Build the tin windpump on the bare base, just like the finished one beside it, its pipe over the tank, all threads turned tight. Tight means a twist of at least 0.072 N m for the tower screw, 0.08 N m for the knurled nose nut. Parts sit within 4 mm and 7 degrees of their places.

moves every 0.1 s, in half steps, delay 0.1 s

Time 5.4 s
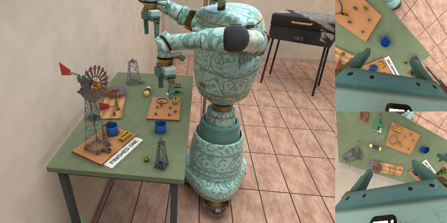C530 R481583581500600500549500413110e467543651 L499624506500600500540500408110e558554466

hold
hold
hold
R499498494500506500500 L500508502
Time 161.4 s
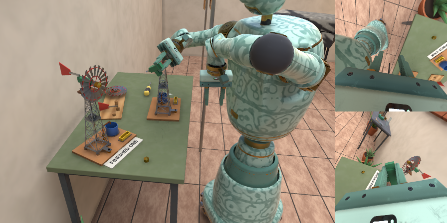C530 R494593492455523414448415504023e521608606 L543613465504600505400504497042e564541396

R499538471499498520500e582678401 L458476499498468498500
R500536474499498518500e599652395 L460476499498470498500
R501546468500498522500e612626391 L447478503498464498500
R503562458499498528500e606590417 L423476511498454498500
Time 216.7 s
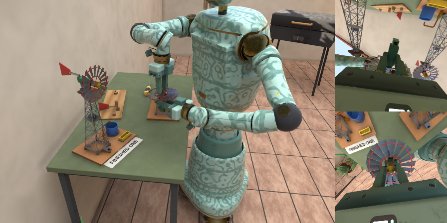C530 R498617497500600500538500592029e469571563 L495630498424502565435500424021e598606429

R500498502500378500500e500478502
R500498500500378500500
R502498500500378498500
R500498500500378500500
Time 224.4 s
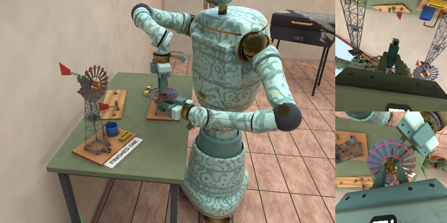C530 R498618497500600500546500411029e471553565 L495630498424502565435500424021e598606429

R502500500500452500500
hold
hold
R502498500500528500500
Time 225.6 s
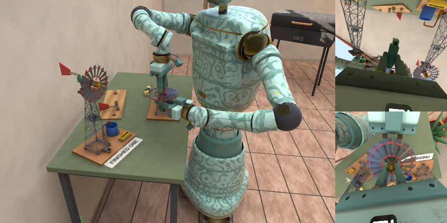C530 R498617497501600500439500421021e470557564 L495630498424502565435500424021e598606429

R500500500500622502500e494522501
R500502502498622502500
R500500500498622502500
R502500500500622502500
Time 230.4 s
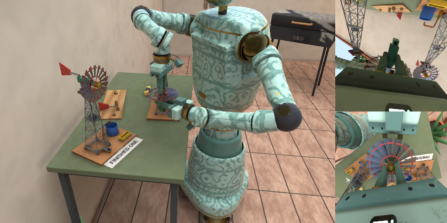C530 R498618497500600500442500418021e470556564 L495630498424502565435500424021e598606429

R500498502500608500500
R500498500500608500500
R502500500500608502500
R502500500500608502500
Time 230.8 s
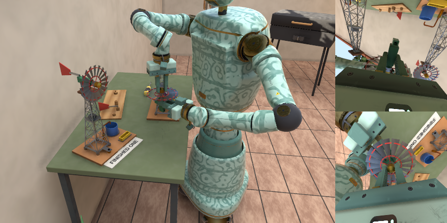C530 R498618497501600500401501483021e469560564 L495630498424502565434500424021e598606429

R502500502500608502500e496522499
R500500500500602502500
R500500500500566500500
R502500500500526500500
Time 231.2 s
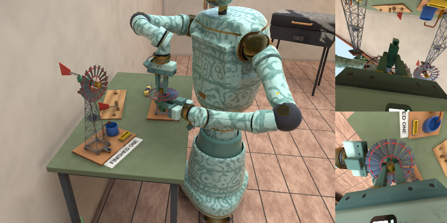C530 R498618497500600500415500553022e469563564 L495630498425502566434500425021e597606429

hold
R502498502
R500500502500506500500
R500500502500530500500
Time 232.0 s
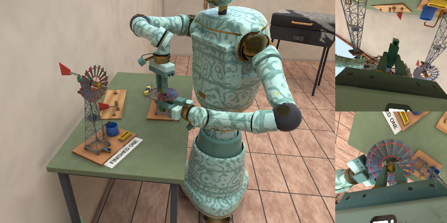C530 R498618497500600500445500583022e468566564 L495630498425502566434500425021e598606429

L500498502500498500500
L500498500
R502498500500502500500
hold
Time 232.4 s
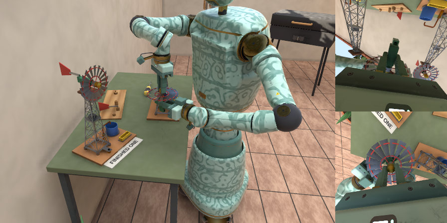C530 R498618497500600500454500589021e468566564 L495630498424502565435500424021e598607429

R500500500
R500500500500500500510
hold
hold
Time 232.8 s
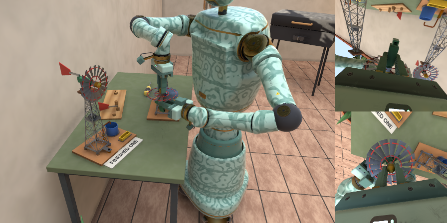C530 R498618497500600500454500589031e468566564 L494630498424502565435500424021e598607429

hold
R502496502
R502488502
R500474500
R500456500
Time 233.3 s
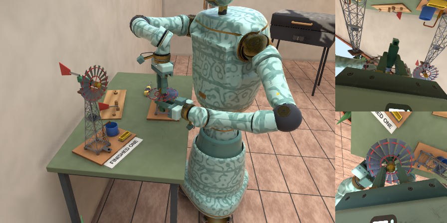C530 R498616497500600500454500589031e469564564 L494630498424502565435500424021e598607429

R502446500
R502452500
R500466500 L502498500498500500500
R500482502 L507502493496502501500
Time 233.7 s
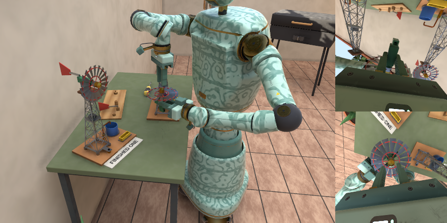C530 R498607497500600500454500589031e470558564 L495630498424502565435500424021e598607429

L513506482491506503500
R502498500 L528514464481512505500
L545518453470518507500
L562520448462526508500
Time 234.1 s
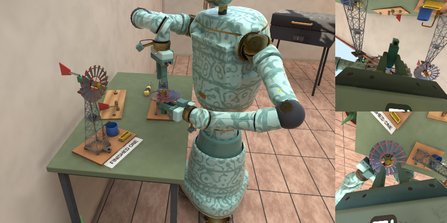C530 R498605497500600500454500589031e470558564 L499632493428507569431491428021e601598426

L573516452456532509500
L579510465454536510500
L581500477455540513500
L578490493459544513500
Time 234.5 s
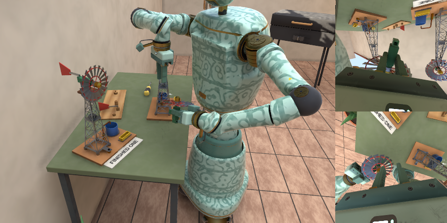C530 R498605497500600500454500589031e470558564 L514635484444526578419466453021e609585425

L574480505461546514500
L564468515463548512500
L555458522465548512500
L542454526469546513500
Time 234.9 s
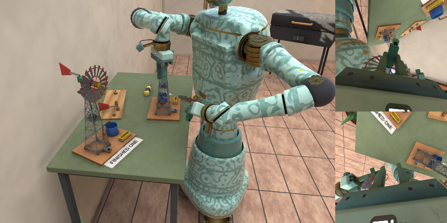C530 R498605497500600500454500589031e470558564 L529630485467545583414450493021e614580426

L530454525476542512500
L519462520482534509500
L510474514489522504500
L505486509
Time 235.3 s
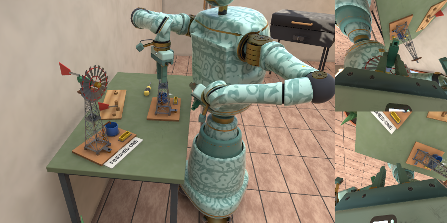C530 R498605497500600500454500589031e470558564 L534622489485557581420445524021e611578425

L501494504500504502500
hold
L500498500500500500500
hold
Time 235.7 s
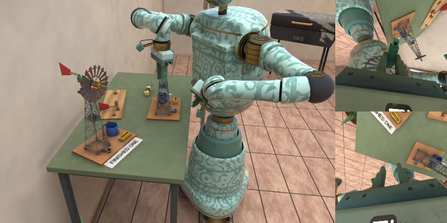C530 R498605497500600500454500589031e470558564 L534621489487557581421445527021e611578425

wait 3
L500498502
L499498504
hold
hold
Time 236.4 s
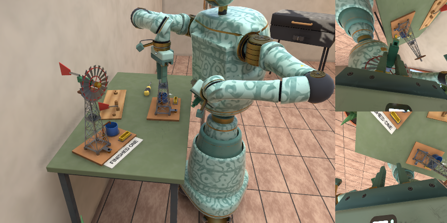C530 R498605497500600500454500589031e470558564 L534621490487558581421445527021e610578425

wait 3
B500499500
hold
B499499500
B498498500
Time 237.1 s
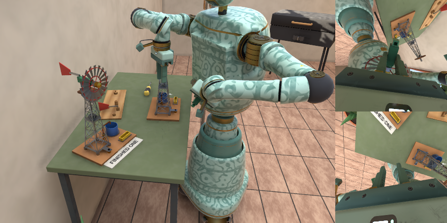C530 R498605497500600500454500589031e470558565 L534621490487558581421445527021e610578425

hold
B498498500
B498497500
B498497501
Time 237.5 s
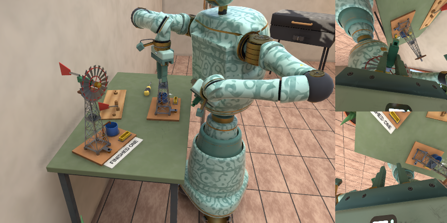C530 R498605498500600500454500589031e470558566 L534621491487558581421445527021e611578426

B498497501
B498497500
B498496500
B497496500
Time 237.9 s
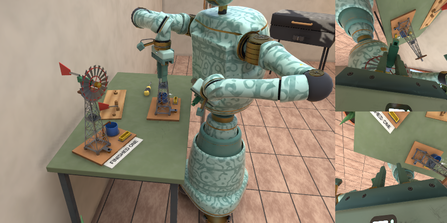C530 R498605500500600500454500589031e470558567 L535621492487558581421445527021e611578428

B497496500
B497496500
B497496501
B497496501
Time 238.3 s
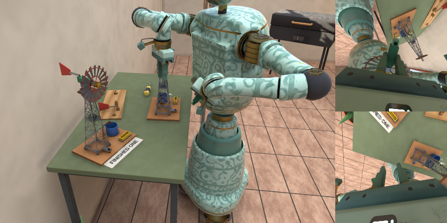C530 R499605502500600500454500589031e471558569 L535621495487558581421445526021e611578430

B497496500
B497495500
B497495500
B497495500
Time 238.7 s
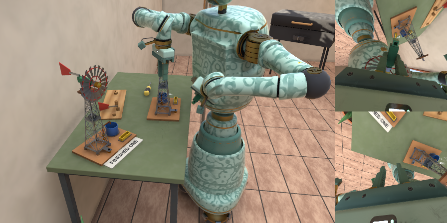C530 R499605504500600500454500589031e471558571 L535621497487558581421445526021e612578432

B497496500
B497496501
B497495501
B497495500
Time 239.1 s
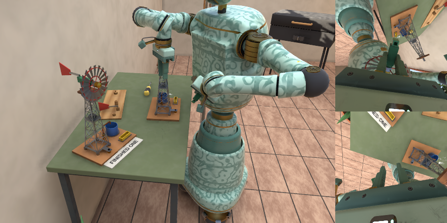C530 R499605506500600500454500589031e471558574 L536621499487558581421445526021e612578435

B497496500
B497496500
B497496500
B497496500
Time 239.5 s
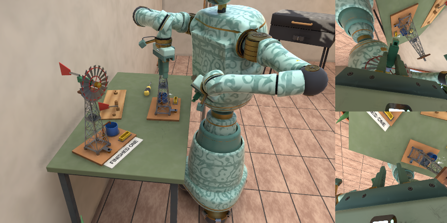C530 R499605508500600500454500589031e471558576 L536621501487558581421445526021e612578437

B497496501
B497496501
B498496500
B498497500
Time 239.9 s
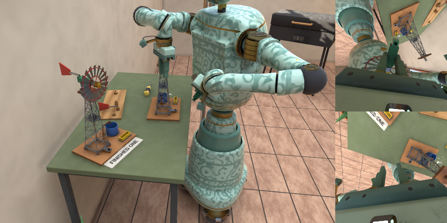C530 R500605510500600500454500589031e471558578 L536621503487558581421445526021e613578439

B498497500
B498497500
B498497500
hold
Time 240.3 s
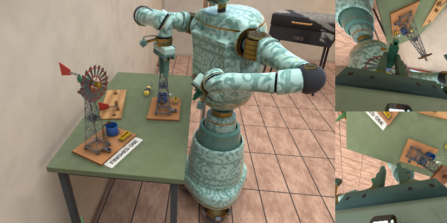C530 R500605512500600500454500589031e471558579 L536621505487558581421445526021e613578440

B499498500
hold
B499499501
hold
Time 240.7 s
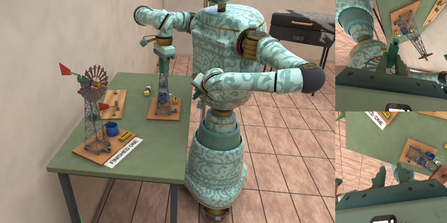C530 R500605513500600500454500589031e472558580 L536621506487558581421445526021e613578441

hold
hold
B499499500
B499498500
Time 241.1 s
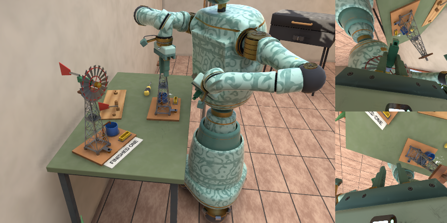C530 R500605513500600500454500589031e472558580 L536621506486558581421445526021e613578441

B499498500
B498497500
B497496500
B497496500
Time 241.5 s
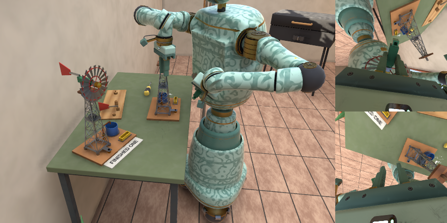C530 R500605514500600500454500589031e472558581 L536621507486558581421445526021e613578443

B497496500
B497496500
B498496500
B498497501
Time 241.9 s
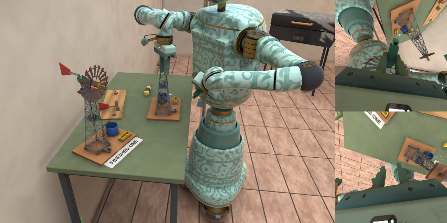C530 R500605516500600500454500589031e472558583 L537621509486558581421445526021e613578445

B498498501
hold
hold
hold
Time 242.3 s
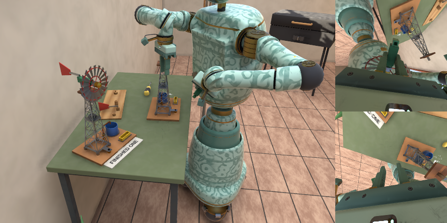C530 R501605517500600500454500589031e472558584 L537621510486558581421445526021e614578446

R491488503502500500500 L493490503495504503500
R483472505504502503500 L488476508488508508500
R466450508505504505500 L477460518475514514500
R453430514507506505500 L465446528466520519500
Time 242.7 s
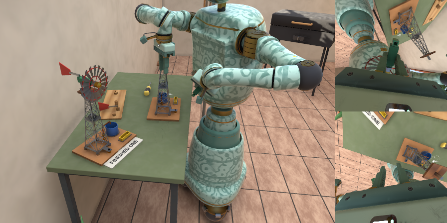C530 R498602517499600502454498589031e473553585 L535618511487562577424444532021e610576445

R440414518509506508500 L456440541460528521500
R433408521510506510500 L455440551457532523500
R431406523510508512500 L457444560455536523500
R431408525510508514500 L458446566456538521500e363412529
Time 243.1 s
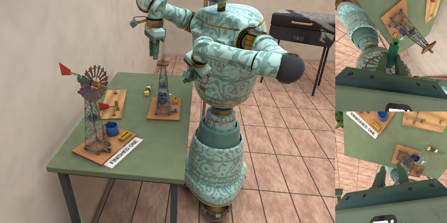C530 R485584521493599508459490590031e478538588 L526606520490581558443447563021e586565444

R430412529508508514500 L459450570457538517500
R429414534507506515500 L461452574457540513500
R428420538507506517500 L462452577458542509500
R427426544505506517500 L463452575458542507500
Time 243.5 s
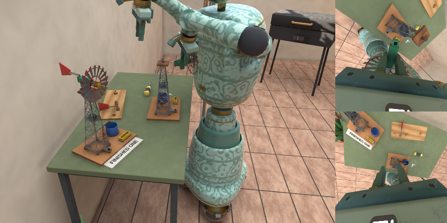C530 R470566527484598515465481592031e486527590 L517596535494595532470468590021e558545459

R426436550503504517500 L466452569461542505500
R425446558497502516500 L469458564465540502500
R428466563491498515500 L475476549474532500500
R432486565484494511500 L484496532482520499500
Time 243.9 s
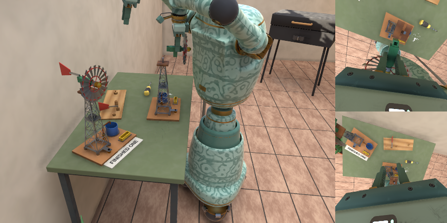C530 R454554537474595515469478593031e485522599 L511587549497600506500494600021e544530482

R438508562477490506500 L491508515492510501500
R449526558469486501500e430544622 L499512506
R461538550468484499500e433562616 L502510502500502500500
R471540542468486495500
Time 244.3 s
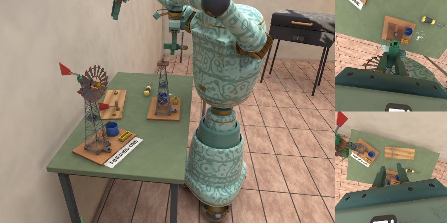C530 R442556550470595494462494592031e472529623 L509589552497600500506500600021e542529486

R481532529477490494500
R491522519485494493500
R497510506
R500504502
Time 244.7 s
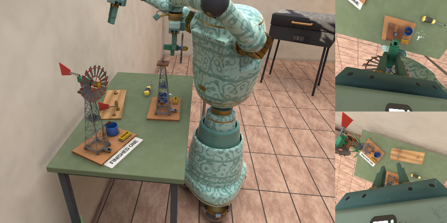C530 R438562556475594478456509590031e467537634 L509589552497600500507500600021e542529486

R502500500500500500500
hold
L500498500
L492500501
